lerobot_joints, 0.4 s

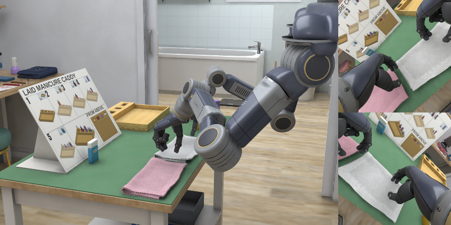R joints 45 23 -58 109 15 -84 14, 480 -160 56, -3 3 -100, 99 12 -3, 34, tips 15 22 124, 24 71 126, 7 71 125, -10 40 66, -21 39 59. L joints 25 49 -80 97 25 -77 48, 491 7 54, -4 -3 -100, -96 27 3, 33, tips 15 -23 124, 24 -71 125, 6 -71 125, -10 -40 66, -21 -39 60. Torso joints 545. Base. Camera 112 1316 556, 27 -92 -27, -96 -28 -1
{"right_j1.pos": 45.3, "right_j2.pos": 22.5, "right_j3.pos": -58.2, "right_j4.pos": 108.7, "right_j5.pos": 15.0, "right_j6.pos": -84.4, "right_j7.pos": 14.2, "right_grip.pos": 35, "right_thumb_x.pos": 14.9, "right_thumb_y.pos": 22.4, "right_thumb_z.pos": 124.2, "right_index_x.pos": 23.8, "right_index_y.pos": 71.0, "right_index_z.pos": 125.5, "right_middle_x.pos": 6.5, "right_middle_y.pos": 71.3, "right_middle_z.pos": 125.3, "right_ring_x.pos": -9.9, "right_ring_y.pos": 40.2, "right_ring_z.pos": 66.0, "right_little_x.pos": -21.0, "right_little_y.pos": 39.1, "right_little_z.pos": 59.4, "left_j1.pos": 25.3, "left_j2.pos": 49.4, "left_j3.pos": -79.6, "left_j4.pos": 97.1, "left_j5.pos": 25.0, "left_j6.pos": -76.9, "left_j7.pos": 48.4, "left_grip.pos": 35, "left_thumb_x.pos": 14.7, "left_thumb_y.pos": -22.7, "left_thumb_z.pos": 124.1, "left_index_x.pos": 23.8, "left_index_y.pos": -71.0, "left_index_z.pos": 125.3, "left_middle_x.pos": 6.2, "left_middle_y.pos": -71.3, "left_middle_z.pos": 125.2, "left_ring_x.pos": -9.9, "left_ring_y.pos": -40.1, "left_ring_z.pos": 66.0, "left_little_x.pos": -20.9, "left_little_y.pos": -39.5, "left_little_z.pos": 59.7, "t1.pos": 545.1, "forward.pos": 0.0, "left.pos": 0.0, "turn_left.pos": 0.0}

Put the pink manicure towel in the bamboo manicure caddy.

{"right_j1.pos": 25.0, "right_j2.pos": 32.9, "right_j3.pos": -57.4, "right_j4.pos": 98.6, "right_j5.pos": 13.3, "right_j6.pos": -84.1, "right_j7.pos": 31.4, "right_grip.pos": 38, "right_thumb_x.pos": 15.1, "right_thumb_y.pos": 20.9, "right_thumb_z.pos": 124.2, "right_index_x.pos": 23.8, "right_index_y.pos": 72.1, "right_index_z.pos": 125.5, "right_middle_x.pos": 6.5, "right_middle_y.pos": 72.5, "right_middle_z.pos": 125.3, "right_ring_x.pos": -9.9, "right_ring_y.pos": 40.3, "right_ring_z.pos": 65.8, "right_little_x.pos": -21.6, "right_little_y.pos": 38.9, "right_little_z.pos": 59.4, "left_j1.pos": 40.6, "left_j2.pos": 49.6, "left_j3.pos": -79.5, "left_j4.pos": 97.3, "left_j5.pos": 32.7, "left_j6.pos": -72.8, "left_j7.pos": 34.9, "left_grip.pos": 38, "left_thumb_x.pos": 14.7, "left_thumb_y.pos": -20.8, "left_thumb_z.pos": 123.8, "left_index_x.pos": 23.8, "left_index_y.pos": -72.2, "left_index_z.pos": 125.3, "left_middle_x.pos": 6.2, "left_middle_y.pos": -72.6, "left_middle_z.pos": 125.1, "left_ring_x.pos": -10.0, "left_ring_y.pos": -40.5, "left_ring_z.pos": 65.8, "left_little_x.pos": -20.6, "left_little_y.pos": -39.5, "left_little_z.pos": 59.9, "t1.pos": 545.1, "forward.pos": 0.0, "left.pos": 0.0, "turn_left.pos": 0.0}
